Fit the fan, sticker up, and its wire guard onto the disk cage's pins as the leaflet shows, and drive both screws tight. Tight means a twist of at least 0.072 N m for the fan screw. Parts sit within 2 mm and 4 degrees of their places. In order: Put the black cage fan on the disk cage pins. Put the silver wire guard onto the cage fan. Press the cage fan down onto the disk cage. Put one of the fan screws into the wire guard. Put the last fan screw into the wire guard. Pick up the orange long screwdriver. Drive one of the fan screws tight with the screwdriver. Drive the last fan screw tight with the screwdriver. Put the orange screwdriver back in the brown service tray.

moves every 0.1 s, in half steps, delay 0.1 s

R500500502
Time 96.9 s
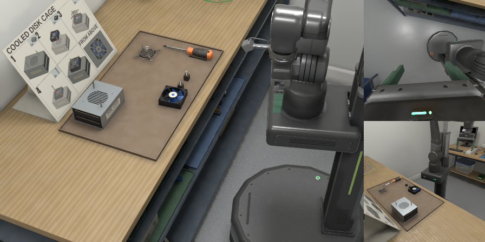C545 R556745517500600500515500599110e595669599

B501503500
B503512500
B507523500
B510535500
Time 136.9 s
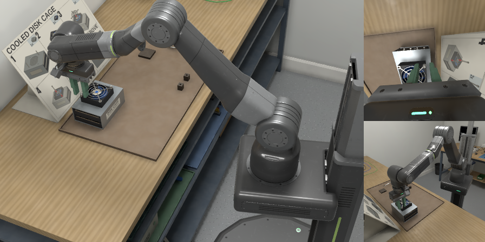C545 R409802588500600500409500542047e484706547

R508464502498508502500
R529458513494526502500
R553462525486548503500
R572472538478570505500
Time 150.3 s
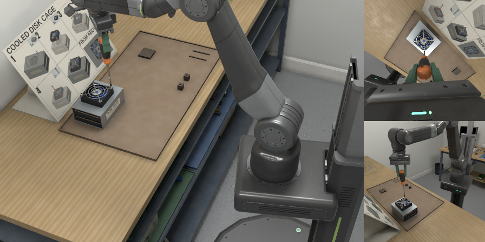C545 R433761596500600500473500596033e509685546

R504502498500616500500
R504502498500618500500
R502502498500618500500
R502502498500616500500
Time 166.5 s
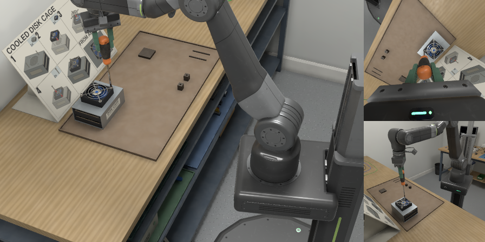C545 R433761596500600500401500484033e509685546

R504504500500622500500
R504504498500622500500
R504504498500622500500
R502504498500622500500
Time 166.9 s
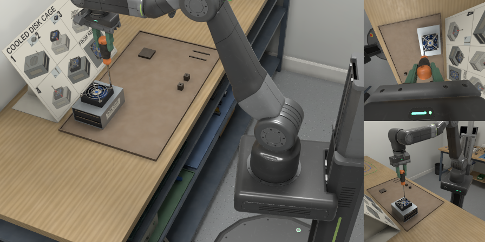C545 R433761596500600500418500558033e509685546

R502504498500622500500
R502504498500622500500
R504504498500622500500
R504504498500622500500
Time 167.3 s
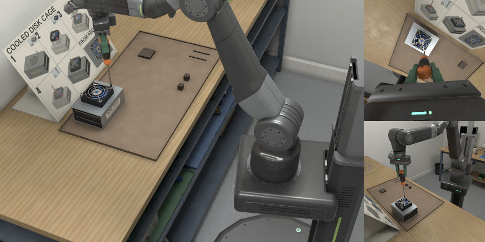C545 R433761596500600501505499600033e509685546

R502504498500620500500
R502504498500620500500
R502504498500622500500
R502504498500622502500
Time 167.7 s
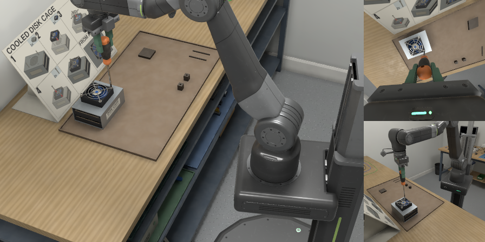C545 R433761596500600500580500560033e509685546

R502504498500622500500
R502504498500622500500
R502504498500622500500
R502504498500622500500
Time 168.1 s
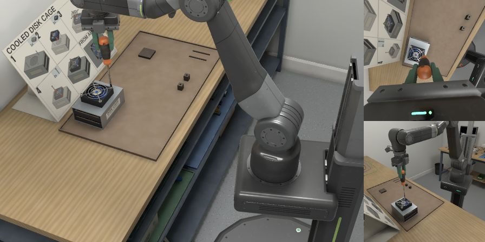C545 R433762596500600500599500486033e509685545

R502504500500616500500
R502504500500590500500
R502504498500558500500
R502504498500530500500
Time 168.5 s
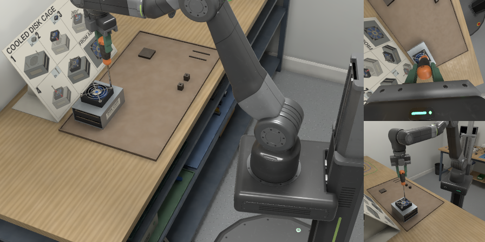C545 R433762596500600500555500417033e509685546

hold
hold
R502498498
R502492498500498500500
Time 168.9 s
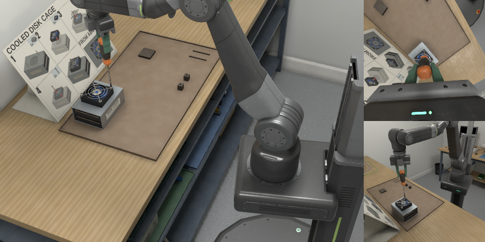C545 R433762596500600500548500412033e509685546

R502488498500482500500
R504488498500460500500
R504494498500428500500
R504496500500398500500
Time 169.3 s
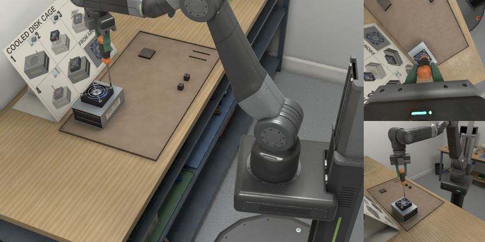C545 R433760596500600500565500424033e509685545

R502498500500384500500
R502498498500380500500
R504498498500380500500
R504498500500380500500
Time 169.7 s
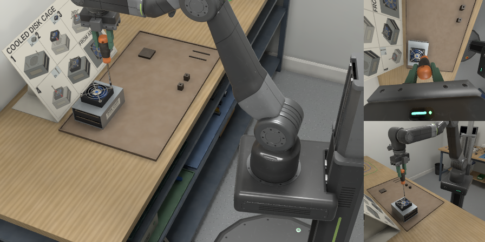C545 R433760596500600500599500488033e509685545

R504498500500380500500
R502498500500380500500
R502498498500380500500
R502498500500378500500
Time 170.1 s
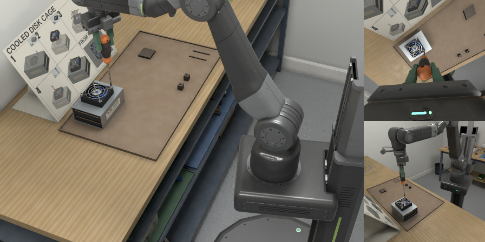C545 R433760596500600500564500577033e509685546

R502498500500378500500
R502498500502380500500
R500498498502380500500
R500498498500380500500
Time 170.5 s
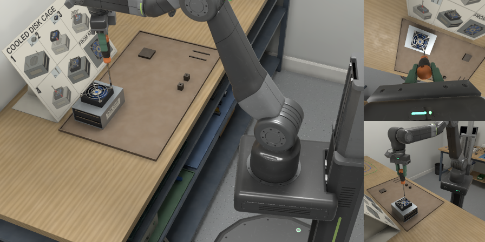C545 R433760596500600500480500598033e509685546

R502498500500380500500
R502498500500380500500
R502496498500380500500
R500498498500380500500
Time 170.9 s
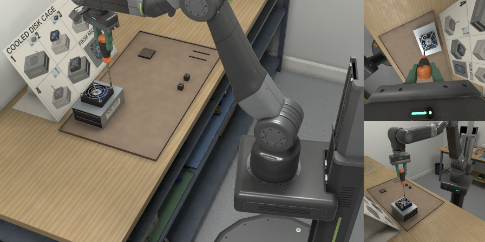C545 R433760596500600500417500556033e509685546

R500498498500380500500
R500498498500384500500
R502498498500410502500
R502500498500444502500
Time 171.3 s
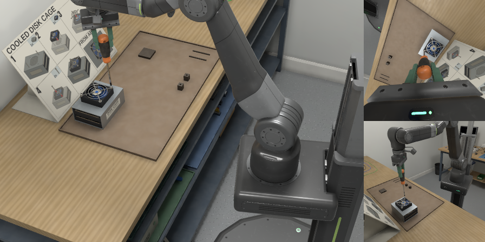C545 R432760596500600500404500472033e508685546

R502504498500472500500
R502508498500494500500
R502508498500516500500
R504506498500538500500
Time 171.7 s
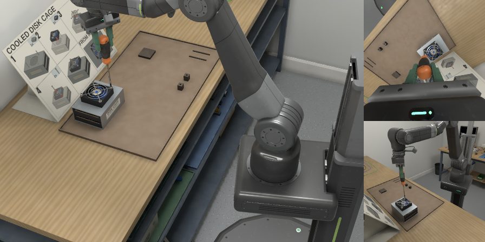C545 R432761596500600500415500448033e508685546

R502504498500572500500
R502504500500604500500
R502504500500618500500
R504504498500622500500
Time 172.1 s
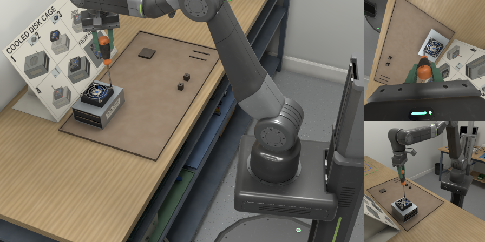C545 R433762596500600500400500506033e508685546

R504504498500622500500
R504504498500622500500
R502504498500622500500
R502504498500622500500
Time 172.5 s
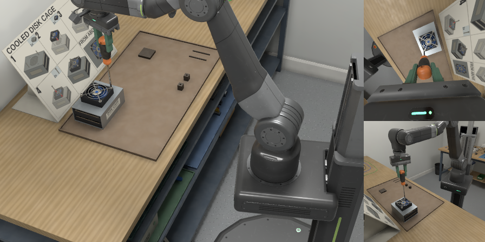C545 R433762596500600500442499581033e509685546

R502504498500622500500
R504504498500622500500
R504504498500622500500
R502504498498622500500
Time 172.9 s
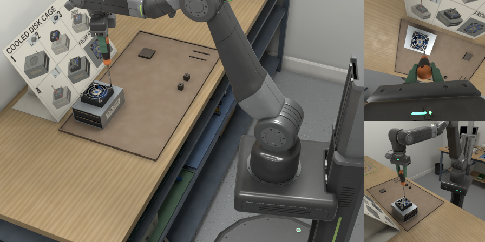C545 R433762596500600501526499596033e509685545

R502504498498622500500
R502504498500622500500
R502504498500622500500
R502504498500622500500
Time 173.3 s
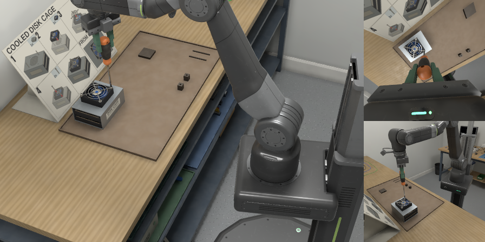C545 R433762596500600500592500540033e509685546

R502504498500622500500
R502504498500620500500
R502504498500620500500
R502504498500616500500
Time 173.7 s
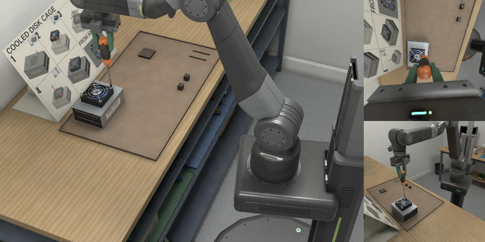C545 R433762596500600500594500465033e509685546

R502504498500590500500
R502504500500558500500
R502504500500530500500
hold
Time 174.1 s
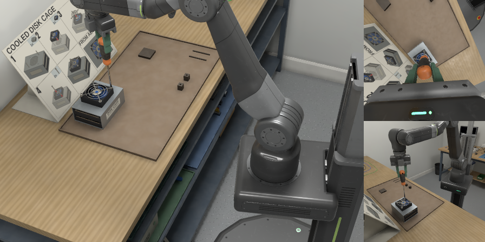C545 R433762596500600500553500415033e509685546

hold
R502498498
R502492498500498500500
R502488498500484500500
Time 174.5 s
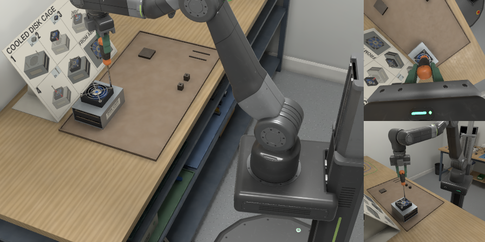C545 R432761596500600500549500413033e509685545

R504488498500464502500
R504492500500432500500
R504496500500404500500
R502498498500392500500
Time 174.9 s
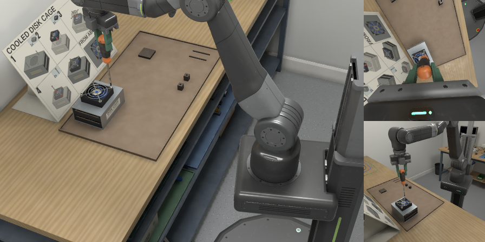C545 R433760596500600500583500445033e509685545

R504498498500390500500
R504498498500388500500
R502498500500388500500
R502498500500388500500
